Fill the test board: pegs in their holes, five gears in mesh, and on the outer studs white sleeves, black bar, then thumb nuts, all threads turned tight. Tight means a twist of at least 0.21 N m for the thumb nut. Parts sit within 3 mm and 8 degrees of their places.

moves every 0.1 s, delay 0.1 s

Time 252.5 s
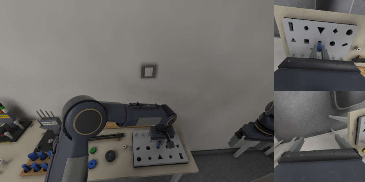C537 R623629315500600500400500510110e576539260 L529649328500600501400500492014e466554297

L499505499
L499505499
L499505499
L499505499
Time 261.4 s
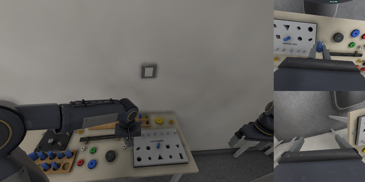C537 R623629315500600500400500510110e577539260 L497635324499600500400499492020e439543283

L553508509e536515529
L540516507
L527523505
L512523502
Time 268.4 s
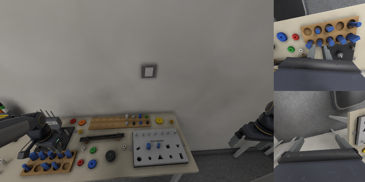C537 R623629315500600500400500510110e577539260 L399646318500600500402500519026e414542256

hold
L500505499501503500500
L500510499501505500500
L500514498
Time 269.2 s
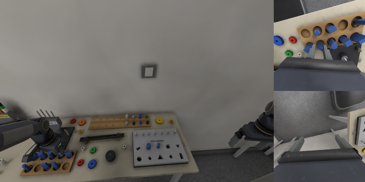C537 R624629315500600500400500510110e577539260 L399654318500600500403500524026e411543260

hold
hold
L500497499
L500488499
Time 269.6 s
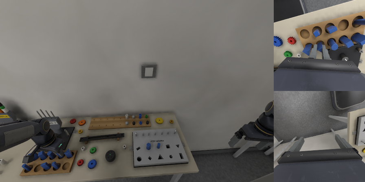C537 R623629315500600500400500510110e577539260 L399655317500600500403500524016e411544260

L501476499
L503465499500499500500
L508459500
L524465501500497499500
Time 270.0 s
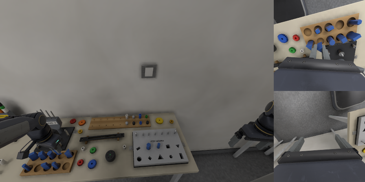C537 R624629315500600500400500510110e577539260 L400643317500600501403500523016e414542255

L540475503500494500500
L554487504500492500500
L560495504500491500500
L562499504500490499500
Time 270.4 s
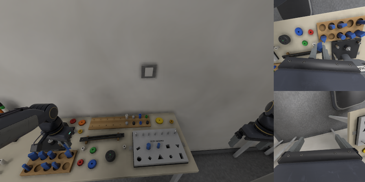C537 R623629315500600500400500510110e577539260 L418634319499600501401499514016e417540249

L564500504500490499500
L562500504500491499500
L564500504500491499500
L563500505500490499500e506503532
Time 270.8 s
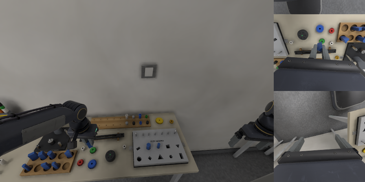C537 R623629315500600500400500510110e577539260 L448634322500600501400500499016e419540258

L563500505500490499500
L563500504500490499500
L564499504500490499500
L564499505500490499500
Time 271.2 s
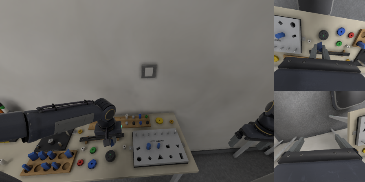C537 R623629315500600500400500510110e577539260 L476634324500600500401500484016e426542274

L562499505500491499500
L563500504501490500500
L562500504501490500500
L564499504500490499500
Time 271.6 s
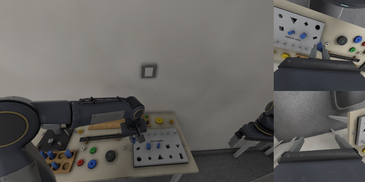C537 R623629315500600500400500510110e577539260 L499635326499600500404499472016e437544284

L563499505500490499500
L562500505501491499500e548516519
L561500504501491499500e548519515
L561499504500491499500e551522512
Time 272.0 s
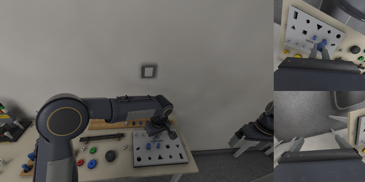C537 R623629315500600500400500510110e577539260 L529635328500600500410500457016e463552295

L561501504500491500500e553525508
L553506504501492500500
L547512503501493499500
L532519502501495499500
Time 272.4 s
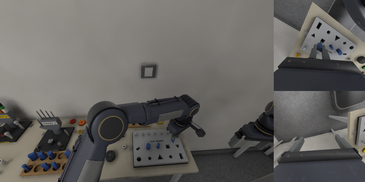C537 R623629315500600500400500510110e576539260 L551637330499600500415499447016e479560297

L517523501500497499500
L506522501
L501518500
L499511499501500500500
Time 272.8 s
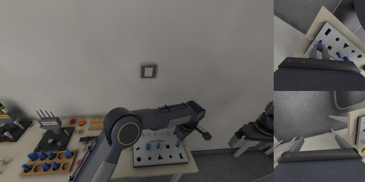C537 R623629315500600500400500510110e576539260 L558647331500600500417500444016e489568299

hold
hold
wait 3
L498499499
hold
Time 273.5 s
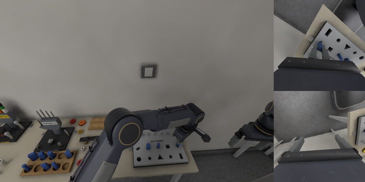C537 R623629315500600500400500510110e576539260 L558648331500600501417500444016e489568299

hold
hold
L499501499
L499503499
L499504499
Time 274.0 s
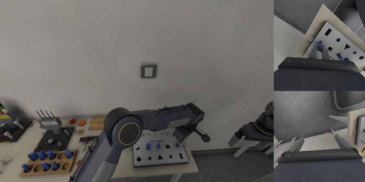C537 R623629315500600500400500510110e576539260 L558648331500600501417500444016e489568299

L499505499
L499505499
L499505499
L499505499
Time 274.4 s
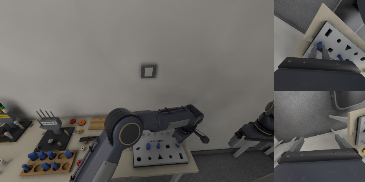C537 R623629315500600500400500510110e576539260 L558651331500600501417500444016e489569299

L499505499
L499505499
L499505499
L499504499500500500510
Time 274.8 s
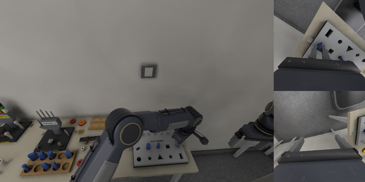C537 R623629315500600500400500510110e576539260 L558653331500600501417500444016e490569300

hold
hold
hold
hold
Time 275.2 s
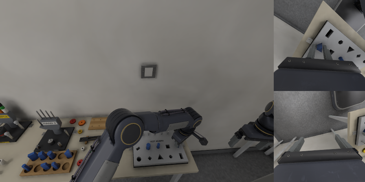C537 R623629315500600500400500510110e576539260 L557654331500600501417500444026e490570300

hold
L498488499
L494477499
L480472497500501500500
L463475496e465475498
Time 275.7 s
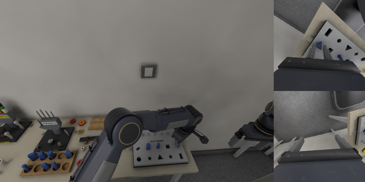C537 R623629315500600500400500510110e576539260 L556648331500600501417500444026e486565298

L449483496
L441492495500501500500
L437497494
L438499494
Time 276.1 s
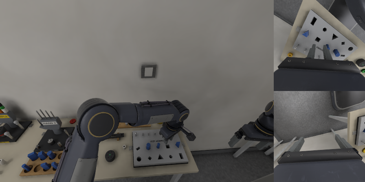C537 R623629315500600500400500510110e576539260 L534642329500600501416501445026e466553296

L436500494
L438499494499501500500
L438499495e454488484
L436499495500501500500e455490481
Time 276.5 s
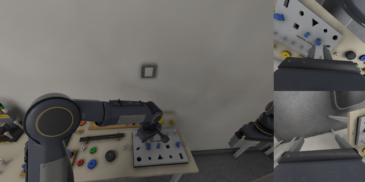C537 R623629315500600500400500510110e577539260 L511642327500600501416501446026e451547291

L436500494500501501500
L438499494500501501500
L437499495
L438499495500501500500
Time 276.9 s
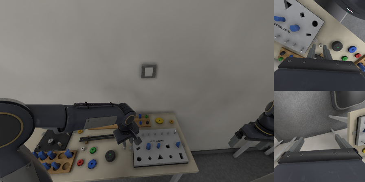C537 R623629315500600500400500510110e577539260 L481642324500600501415500447026e429542277

L438500494
L436500494
L437499494500501501500
L438499494
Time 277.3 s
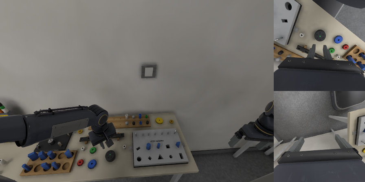C537 R623629315500600500400500510110e577539260 L454642322501600501415501448026e420541264

L438500495500501500500
L437500495500501500500
L438499495
L436499494500501501500
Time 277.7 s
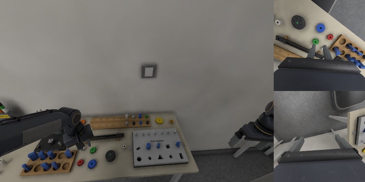C537 R623629315500600500400500510110e577539260 L431642321501600500414501449026e417540256

L437500494
L437499495500501501500
L439499495
L439500495500501501500
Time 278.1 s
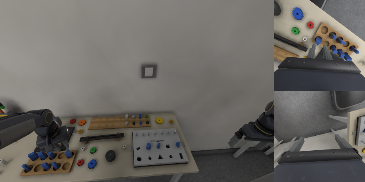C537 R623629315500600500400500510110e577539260 L401642318501600500413501451026e415541254

L445503495
L453505496500501500503
L466508497500501500500
L480509498
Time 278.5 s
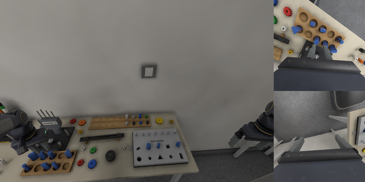C537 R624629315500600500400500510110e577539260 L379644316501600500413501452026e411544259

L491506499
L498501499500500501503
L500500499500500501503
L501499499500500500503
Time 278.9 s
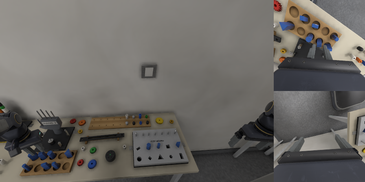C537 R624629315500600500400500510110e577539260 L376646316500600500412500452029e410544260

hold
hold
L500500499
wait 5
L501499499
hold
L501500500
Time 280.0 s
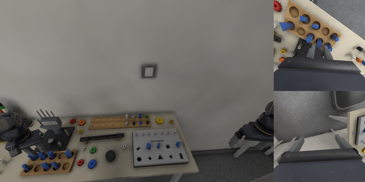C537 R624629315500600500400500510110e577539260 L376646316500600500412500452029e410544260

hold
hold
L500505499500498500500
L499511499500497501500
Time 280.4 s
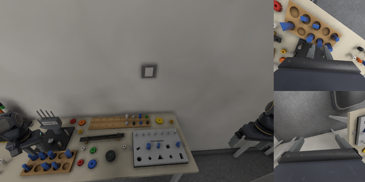C537 R624629315500600500400500510110e577539260 L376646316500600500412500452029e410544260

L499514499500497501500
L500514499
L500513499
L500511499501500500471
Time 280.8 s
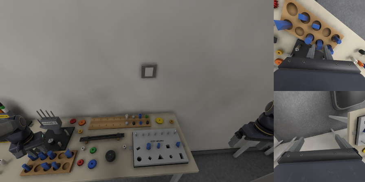C537 R624629315500600500400500510110e577539260 L376652316500600500414499449029e408546263

hold
L500501499
hold
L500497499
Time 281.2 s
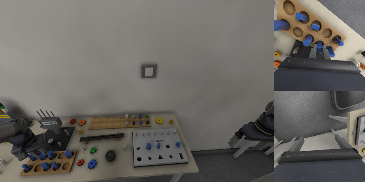C537 R624629315500600500400500510110e577539260 L376655316500600500414500449018e408546264

L500488499
L500476499
L502465499
L507461500
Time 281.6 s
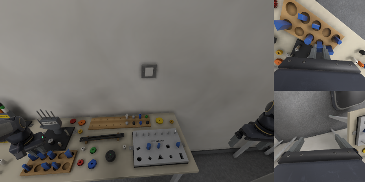C537 R624629315500600500400500510110e577539260 L376650316499600500414500449018e409545262

L522465501500502500500
L539474502500504499500
L552485503499504499500
L559494504499505500500
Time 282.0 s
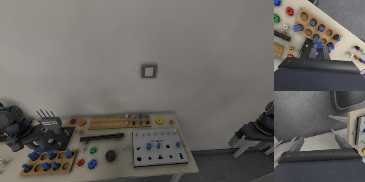C537 R624629315500600500400500510110e577539260 L388635317500600501412500452018e415541252

L561499504500505500500
L561499504501505499500
L562499504500505499500
L563500504500505500500
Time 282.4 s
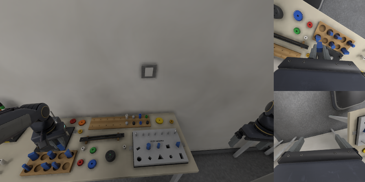C537 R623629315500600500400500510110e577539260 L410634319499600500410500457018e417540249

L562500504500505499500
L561500503500505499500
L562499504500505499500
L562500504500505500500
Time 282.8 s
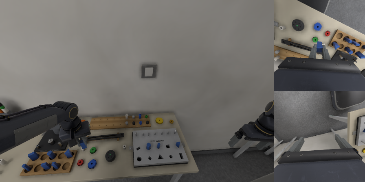C537 R623629315500600500400500510110e577539260 L440634321499600500406499465018e419540256

L563500504500505499500e507503532
L563499504500505499500
L561499504500505499500
L562499504500505499500
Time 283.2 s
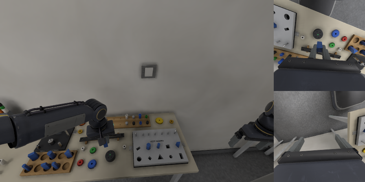C537 R623629315500600500400500510110e577539260 L463635323499600500404499471018e421541267

L562499504501505499500
L562499504501505499500
L560500504500505500500
L562500504500505500500
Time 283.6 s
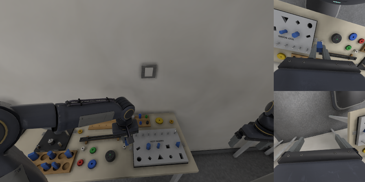C537 R623629315500600500400500510110e577539260 L490634325500600500402500478018e433543282

L562499504500505499500
L560499504501505499500
L559500504501505499500
L559501503500505499500e546520518
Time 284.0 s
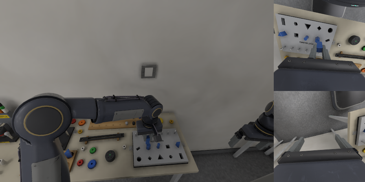C537 R623629315500600500400500510110e577539260 L516635327500600500401499485018e451549293

L553506503500504499500e542522516
L544512503501504500500
L530519502501503500500
L517524500
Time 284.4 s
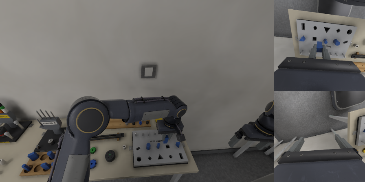C537 R623629315500600500400500510110e576539260 L539637329499600500400499492018e470557299

L505523500
L500518499
L498509499
hold
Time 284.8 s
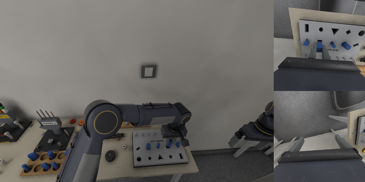C537 R623629315500600500400500510110e576539260 L544648329500600500400500493018e475562302

L499499500
hold
L499500499
L499502499
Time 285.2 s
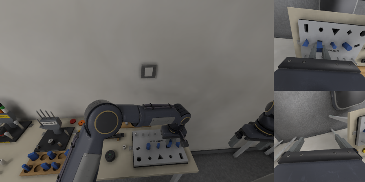C537 R623629315500600500400500510110e576539260 L543648329500600500400500493018e475562302

L499504499500501500500
L499505499
L499505499
L499505499
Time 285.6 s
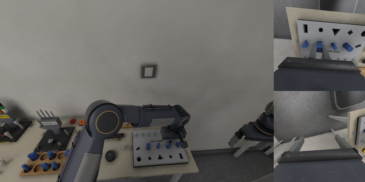C537 R623629315500600500400500510110e576539260 L543650329500600500400500494018e475563302

L499505499
L500505499
L500505499
L500505499
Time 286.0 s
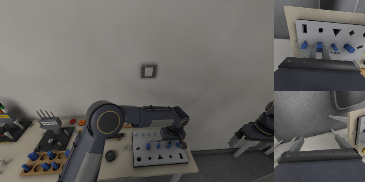C537 R623629315500600500400500510110e576539260 L543652329499600500400499494018e476563303

L500505499500500499510
hold
hold
hold
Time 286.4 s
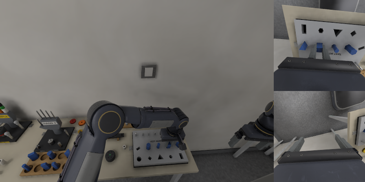C537 R623629315500600500400500510110e577539260 L543654329500600500400500494019e476564303

hold
hold
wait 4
L498499499
hold
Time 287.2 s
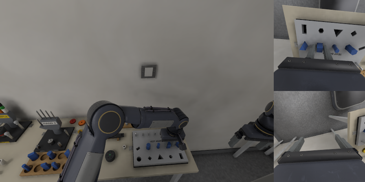C537 R623629315500600500400500510110e576539260 L543654329500600500400500494028e476564303

hold
hold
L498488499
L494476498
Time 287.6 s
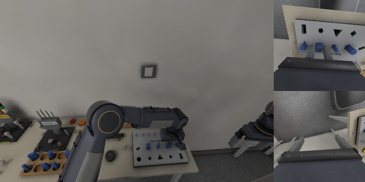C537 R623629315500600500400500510110e576539260 L543654329500600500400500494028e476564303

L480472497
L463475496e465480493
L448483496e455479492
L440492495e453480489
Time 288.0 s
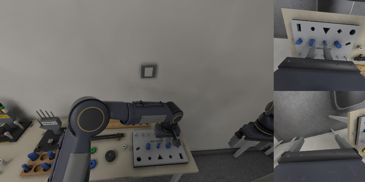C537 R623629315500600500400500510110e576539260 L529643328500600500400500494028e462555299

L438498494e453482486
L438499494e455485483
L436499495e455486479
L437499495e458489476
